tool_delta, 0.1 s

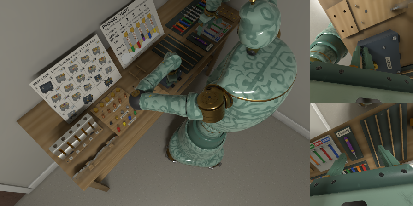R 338 903 960, 0 100 0, -75 0 -66, 83. L 123 1035 657, 0 100 0, -26 0 97, 7. Base. Camera 1950, 4 89 45, 100 -4 0

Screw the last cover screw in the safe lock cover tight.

R500500500 L500499500499500556493 B500500500
